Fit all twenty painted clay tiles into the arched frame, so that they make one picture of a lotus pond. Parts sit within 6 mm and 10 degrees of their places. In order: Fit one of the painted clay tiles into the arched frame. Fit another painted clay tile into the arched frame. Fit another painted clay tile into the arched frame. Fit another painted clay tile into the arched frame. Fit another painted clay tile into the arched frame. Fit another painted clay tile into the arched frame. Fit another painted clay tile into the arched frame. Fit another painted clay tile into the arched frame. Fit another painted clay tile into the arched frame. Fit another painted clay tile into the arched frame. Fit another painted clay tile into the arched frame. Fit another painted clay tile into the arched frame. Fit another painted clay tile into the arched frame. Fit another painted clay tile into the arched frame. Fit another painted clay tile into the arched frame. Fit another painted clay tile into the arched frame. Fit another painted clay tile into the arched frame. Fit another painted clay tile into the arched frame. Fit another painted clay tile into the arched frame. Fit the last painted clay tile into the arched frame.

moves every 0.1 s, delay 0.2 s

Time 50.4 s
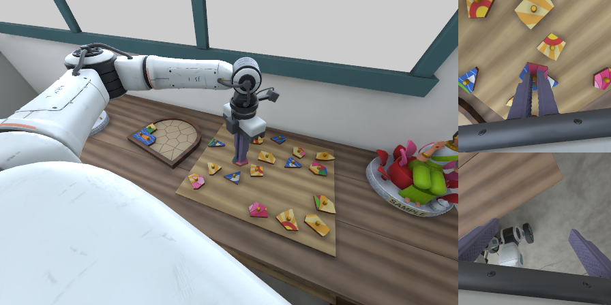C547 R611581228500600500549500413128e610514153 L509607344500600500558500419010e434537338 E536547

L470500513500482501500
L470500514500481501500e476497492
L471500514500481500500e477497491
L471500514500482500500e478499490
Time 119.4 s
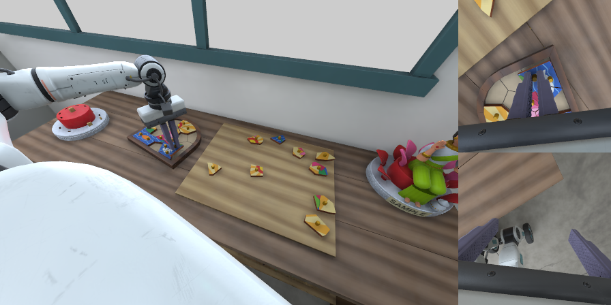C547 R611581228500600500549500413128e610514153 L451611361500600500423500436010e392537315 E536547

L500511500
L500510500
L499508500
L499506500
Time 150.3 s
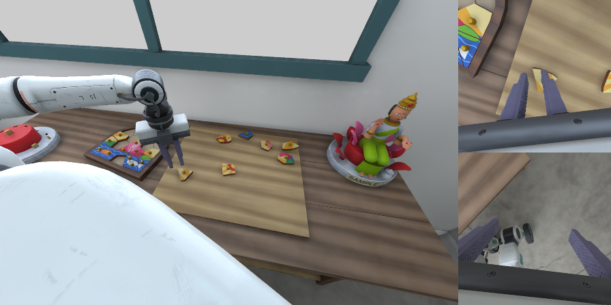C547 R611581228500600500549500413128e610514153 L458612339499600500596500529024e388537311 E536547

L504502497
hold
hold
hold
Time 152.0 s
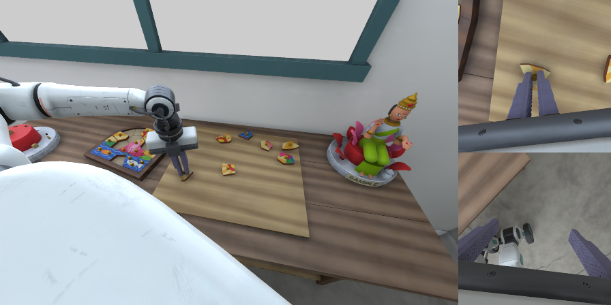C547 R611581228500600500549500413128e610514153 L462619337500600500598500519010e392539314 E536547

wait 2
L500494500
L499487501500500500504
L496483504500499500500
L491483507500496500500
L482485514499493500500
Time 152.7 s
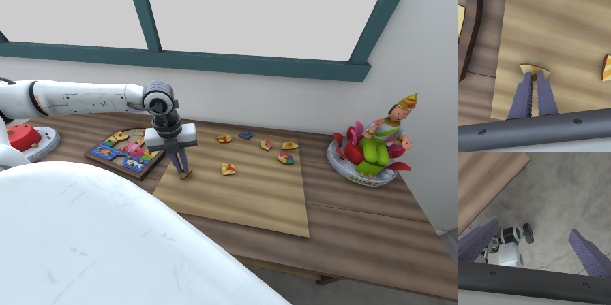C547 R611581228500600500549500413128e610514153 L462615337500600500598500519010e391538314 E536547

L474486521500491500500
L467489526500490500500
L461492530500490501500
Re500499500 L459496532500490501500e492501488
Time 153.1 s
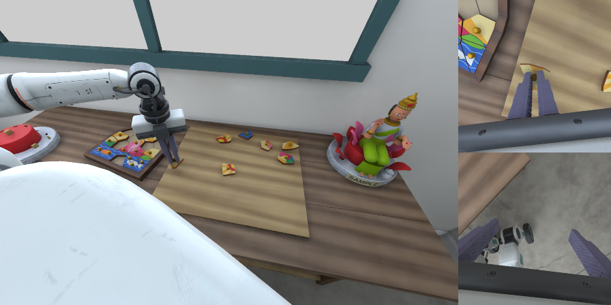C547 R611581228500600500549500413128e610514153 L453608344501600500595499530010e387537309 E536547

L459498533501490500500
L459499533501490500500
L458501532500490501500
L459501532500490501500
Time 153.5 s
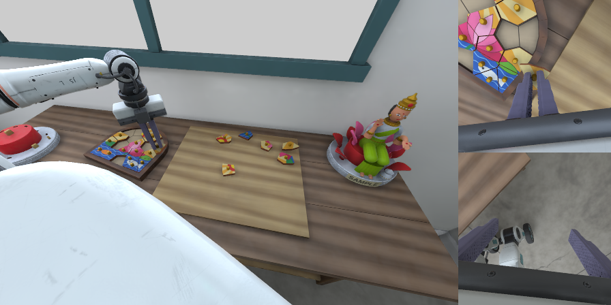C547 R611581228500600500549500413128e610514153 L435607358501600500590499544010e384537304 E536547

L459500532501491501500
L459500533501491501500
L459501533501490501500
L460504533501490501500
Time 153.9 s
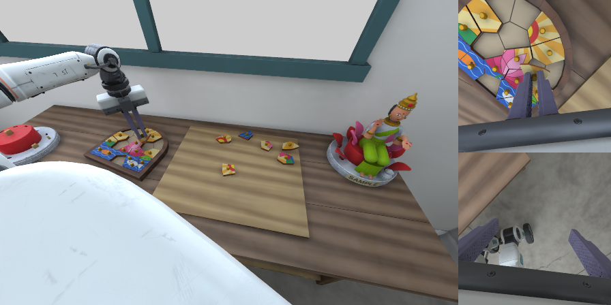C547 R611581228500600500549500413128e610514153 L417607372501600499582500557010e384536305 E536547

L462506531501490501500
L468506526501490501500
L476506521501491501500
L484505514501493501500
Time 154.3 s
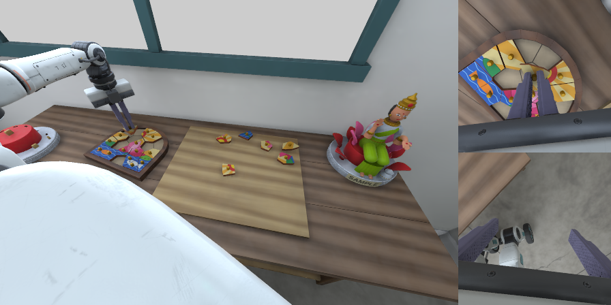C547 R611581228500600500549500413128e610514153 L400609386501600499572500569010e389537311 E536547

L491504508501496501500
L497502504
hold
hold
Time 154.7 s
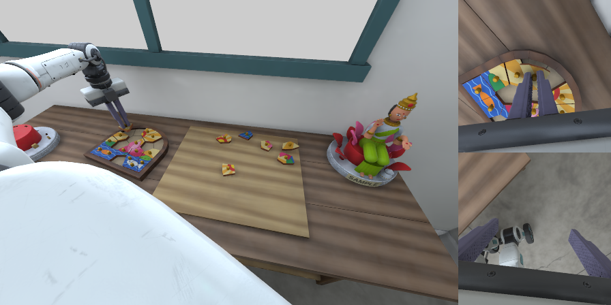C547 R611581228500600500549500413128e610514153 L393611391500600500566500575010e393538316 E536547

L500500500
hold
L500505500
L501510500
L501511500
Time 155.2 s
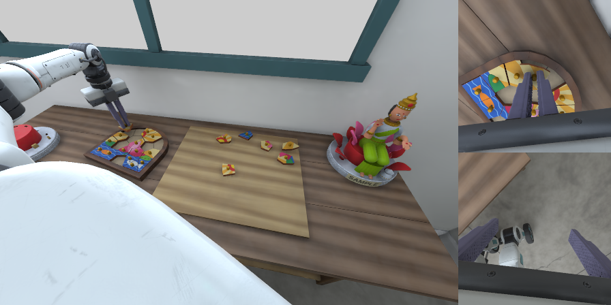C547 R611581228500600500549500413128e610514153 L393611391500600500566500575010e393538316 E536547

L500510500
L499508500
L499507500
L498505500
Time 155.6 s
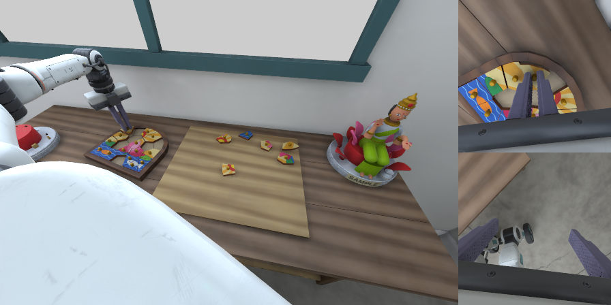C547 R611581228500600500549500413128e610514153 L393615391500600500566500575010e394539317 E536547

L498503501
hold
hold
hold
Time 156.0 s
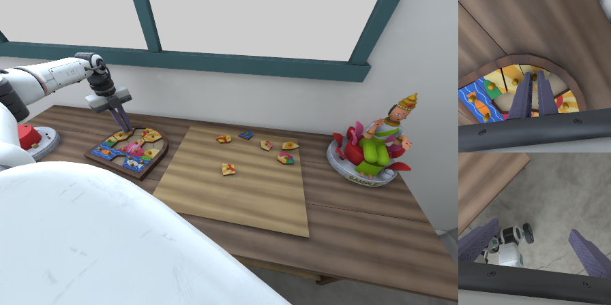C547 R611581228500600500549500413128e610514153 L393618392500600500566500575010e394539317 E536547

L500501500500500500514
hold
hold
hold
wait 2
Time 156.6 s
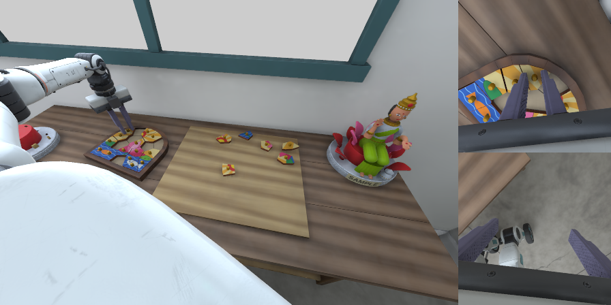C547 R611581228500600500549500413128e610514153 L393618392500600500566500575024e394539317 E536547

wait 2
L500492500
L501485499
L505484498
L512486497500501500500
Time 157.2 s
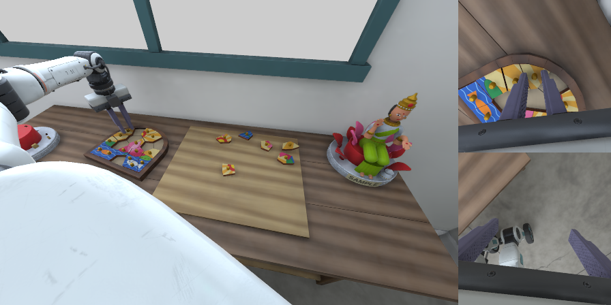C547 R611581228500600500549500413128e610514153 L393616391500600500566500575024e394539317 E536547

L523489496500503500500
L533492493499504500500
L544495490499505500500
L551498488500505500500
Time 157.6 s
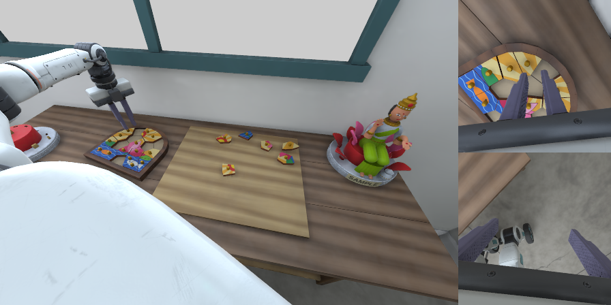C547 R611581228500600500549500413128e610514153 L400610390500600500568500573024e392538315 E536547

L554500487500505499500
L554501487500505499500
L554501488499504499500
L553500488499504499500
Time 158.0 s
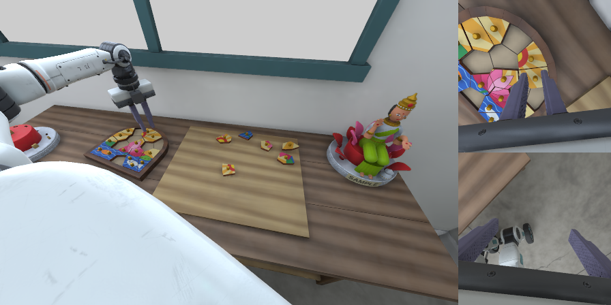C547 R611581228500600500549500413128e610514153 L422609385500600500574500568024e392538315 E536547

L554500488500505500500
L554500487500505500500
L554500487499505499500e521500518
L553500488499505499500
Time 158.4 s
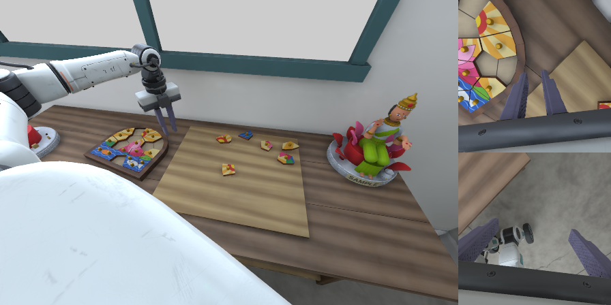C547 R611581228500600500549500413128e610514153 L446609379499600501578500562024e398539320 E536547

L553499488500504500500
L553500487500504500500
L554500488500505499500
L553500488500505499500
